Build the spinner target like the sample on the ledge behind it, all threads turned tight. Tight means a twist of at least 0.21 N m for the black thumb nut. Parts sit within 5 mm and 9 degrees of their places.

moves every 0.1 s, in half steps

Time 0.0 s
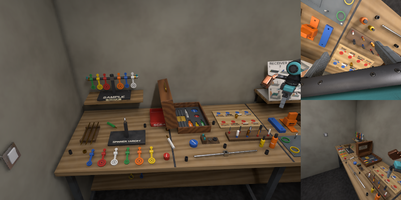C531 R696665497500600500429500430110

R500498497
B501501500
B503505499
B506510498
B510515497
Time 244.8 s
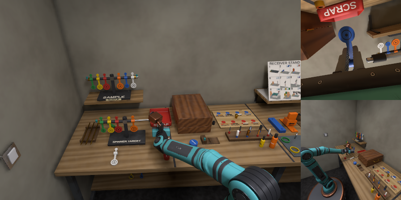C531 R506705512498510599400500498011

R492496497501502499500
R482498495
R476498494
R469498495501500499500
R462498497
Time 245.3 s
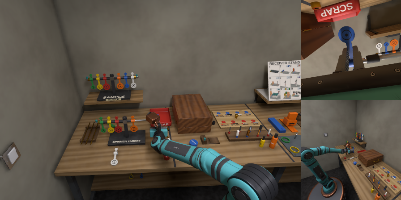C531 R502705512499509600400501499011

R451498496
R439496495
R431496495
R427496496
R427496496
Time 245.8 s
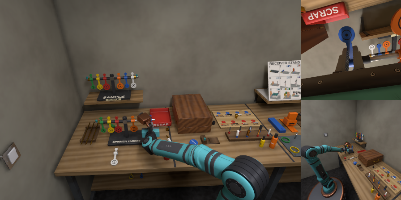C531 R488705511499509600400501499011

R429498496
R437496495
R448498496
R465496497
R479496497
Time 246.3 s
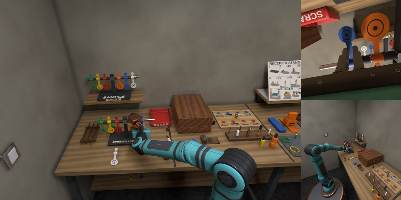C531 R475705511499509600400501498011

hold
hold
R499498499
R499498499499500499516
hold
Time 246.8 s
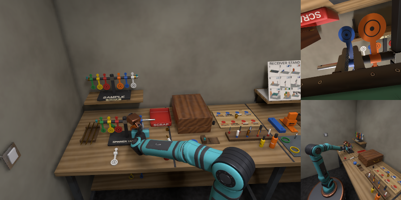C531 R474705511499509600400501499023

hold
hold
hold
R502496490
R502496482
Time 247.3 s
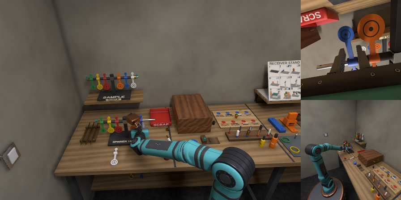C531 R473705510499510600400501499027

R503494465
R508490452499498499503
R516484440493496498500
R528474432489494497500
R539466430482492495500
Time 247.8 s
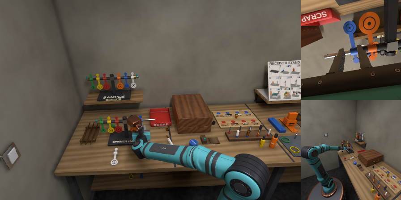C531 R476702498496514599400503496030

R549460432475490493500
R560456444468488491500
R568454455467486490500
R570460470468484488500
R569466481474482489500
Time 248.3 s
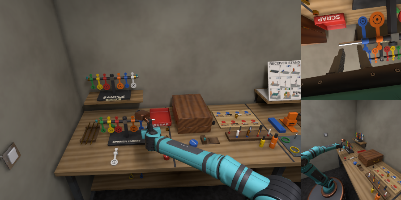C531 R490693488489537592402508485030

R566476492479482489500
R564484502485482489500
R562492512488482489500
R560498519491482490500
R560500522492484491500
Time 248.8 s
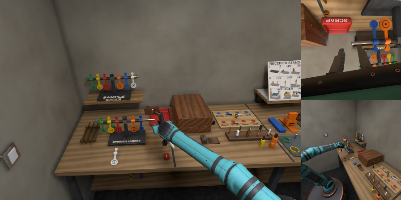C531 R504691490480549585406514470030

R558502520493484493500
R558500520493484493500
R558500520492482491500
R560500522493482490500
R560500522493482490500
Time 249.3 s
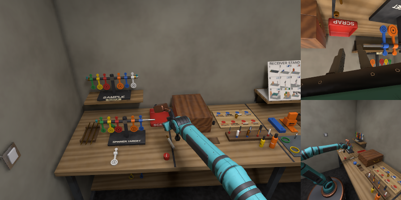C531 R516692494473554579411517458030

R560500522493482490500
R563500522492480491500
R565500525492480491500
R568500525491480490500
R574500525492480488500
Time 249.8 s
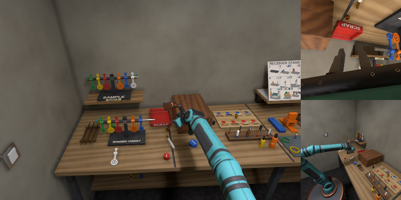C531 R532692500465562570421520442030

R578502527489478488500
R585502529489476488500
R592502533488474487500
R599502535488472484500
R606502537488470484500
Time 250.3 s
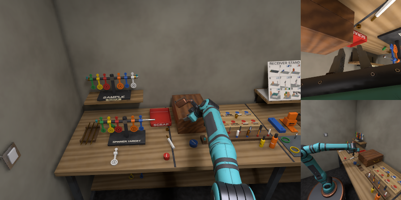C531 R552693507459571557436522426030

R613504539485468484500
R618504539484466482500
R621504542484466482500
R624504542485466481500
R627504542484466482500
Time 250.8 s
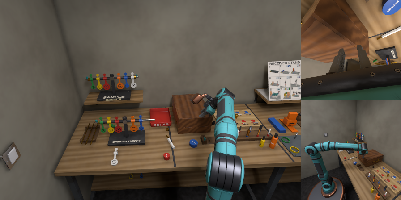C531 R579694516456582537461520410030

R627504542483464481500
R624506542484466482500
R617510543484468485500
R601524544486472494500
R585540547487476501500
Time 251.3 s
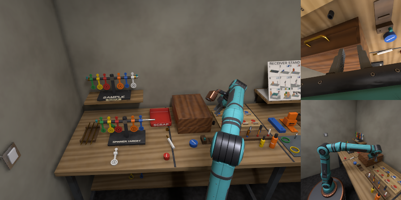C531 R605697526457589516487511401030

R561560550489482512500
R543574550490490522500
R524584551493496531500
R513590547494500535500
R505580541494502532500
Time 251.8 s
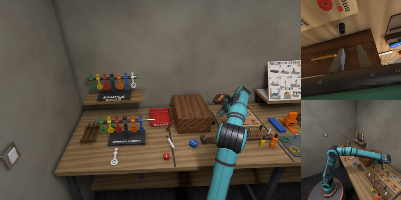C531 R613713537441581508492504400030

R502568533496502528500
R500546524497502521500
R501530513499502514500
R500514506
hold
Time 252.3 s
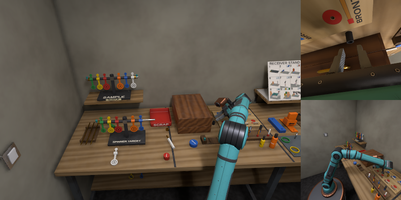C531 R614724542429571507490500400030

hold
hold
R497504497
R493514498
R487528498
R483538499
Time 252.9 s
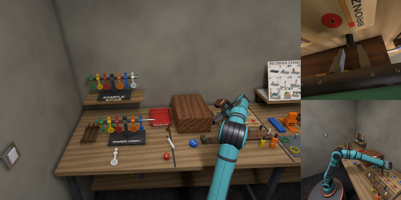C531 R612728542430571507490500400030

R482540498
R482536498
R486526496
R492516497
hold
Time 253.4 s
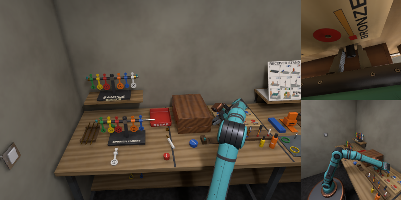C531 R609735542430571507490500400030

R499500499
hold
R499498499500500500470
hold
hold
hold
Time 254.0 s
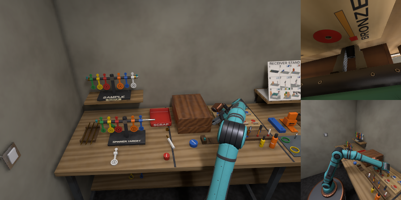C531 R609735543430571507490500400018

R500494497
R503488497
R506474495500500503500
R509458492498502504500
R509438486495504510500
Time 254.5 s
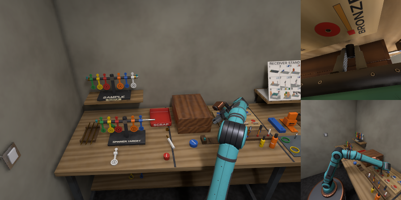C531 R610730542428570507490499401018

R511418482494508514500
R508400476492510521500
R509384471489514526500
R498378467486516532500
R482384465485518535500
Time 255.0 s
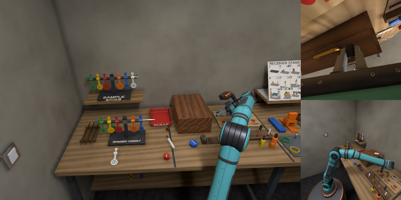C531 R612710537419558509482489402018

R461398465484520536500
R438412464482520537500
R418430466480520537500
R397448466481520536500
R383462468481520536500
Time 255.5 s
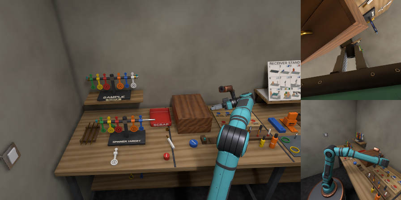C531 R595691530407533517472468410018

R374468468481520536500
R373472466478520536500
R373472466478520536500
R371472468480520534500
R371472468480520534500
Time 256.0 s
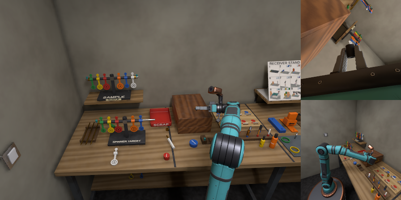C531 R566685523404510528471446421018

R371474468480522534500
R374474468480522534500
R377476468480520534500
R380478471480520534500
R384486472481520533500
